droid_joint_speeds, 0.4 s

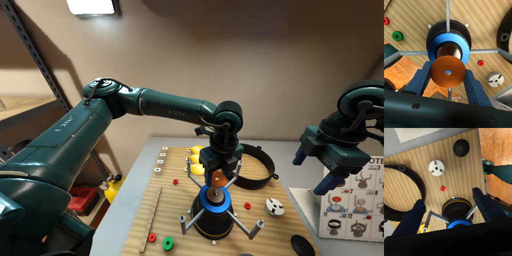R joints 95 45 -79 107 -82 103 139, 431 -182 292, 0 0 -100, -97 -26 0, 82. L joints 102 25 -95 112 -80 86 133, 373 47 241, 0 1 -100, 74 -68 -1, 55. Torso joints 433. Base. Camera 113 30 582, 79 30 -54, 35 -94 0

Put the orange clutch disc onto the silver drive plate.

[0.00, 0.01, 0.00, 0.00, 0.00, 0.00, -0.01, 0.26, -0.04, -0.04, -0.03, -0.01, -0.05, -0.04, 0.02, 0.58, 0.000, 0.000, 0.000, 0.000]
